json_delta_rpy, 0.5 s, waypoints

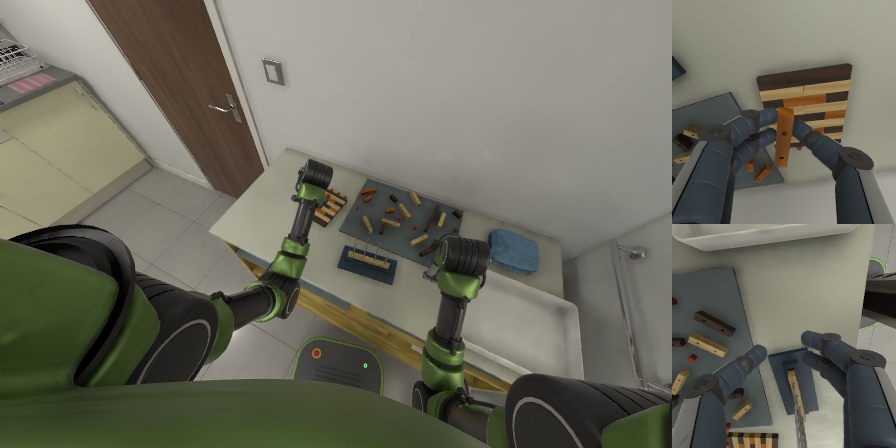R 418 -218 156, 0 0 -100, -97 26 0, 34, tips 0 -26 146, 12 25 147, -12 25 147. L 618 199 122, 14 -11 -98, 60 80 0, 12, tips 0 15 145, 12 -14 147, -12 -13 147. Base. Camera 102 16 800, 53 11 -84, 21 -98 0

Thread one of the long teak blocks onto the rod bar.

{"right": {"position": {"x": 0.3, "y": -1.0, "z": -0.4}, "rotation": {"roll": 0.1, "pitch": 0.0, "yaw": 0.0}, "thumb": {"thumb_x": 0.0, "thumb_y": -0.1, "thumb_z": 0.0}, "index": {"index_x": 0.0, "index_y": 0.4, "index_z": -0.1}, "middle": {"middle_x": 0.0, "middle_y": -0.2, "middle_z": -0.1}}, "left": {"position": {"x": -7.1, "y": -8.8, "z": 6.2}, "rotation": {"roll": 0.0, "pitch": 0.1, "yaw": -2.5}, "grip": 0.00, "thumb": {"thumb_x": 0.0, "thumb_y": -4.9, "thumb_z": -1.1}, "index": {"index_x": 0.0, "index_y": 4.4, "index_z": -1.0}, "middle": {"middle_x": 0.0, "middle_y": 4.6, "middle_z": -1.7}}, "base": {"forward": -0.1, "left": 0.1, "turn_left": 1.3}}
